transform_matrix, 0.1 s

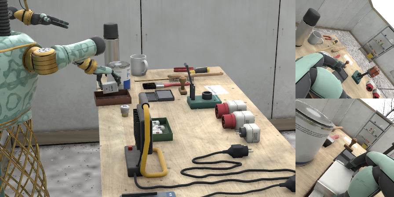R 505 -66 66, 30 0 -95, 74 -63 23, 57, tips 12 6 105, 18 77 107, 3 75 105. L 370 81 342, -1 -99 -11, -95 -3 32, 81, tips 13 10 103, 18 -89 104, 3 -89 105. Camera -959 -1463 718, 73 59 -33, 63 -78 -2
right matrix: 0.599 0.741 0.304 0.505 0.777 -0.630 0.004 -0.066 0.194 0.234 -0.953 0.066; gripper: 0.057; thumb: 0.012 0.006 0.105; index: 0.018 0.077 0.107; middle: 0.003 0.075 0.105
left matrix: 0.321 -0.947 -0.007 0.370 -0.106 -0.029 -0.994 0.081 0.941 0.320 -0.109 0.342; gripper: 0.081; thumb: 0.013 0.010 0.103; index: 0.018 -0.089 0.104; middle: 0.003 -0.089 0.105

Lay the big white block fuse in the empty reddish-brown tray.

right matrix: 0.578 0.762 0.291 0.503 0.768 -0.629 0.120 -0.068 0.275 0.154 -0.949 0.058; gripper: 0.042; thumb: 0.015 0.039 0.098; index: 0.017 0.062 0.108; middle: 0.003 0.059 0.102
left matrix: 0.320 -0.947 -0.006 0.370 -0.108 -0.030 -0.994 0.079 0.941 0.318 -0.111 0.342
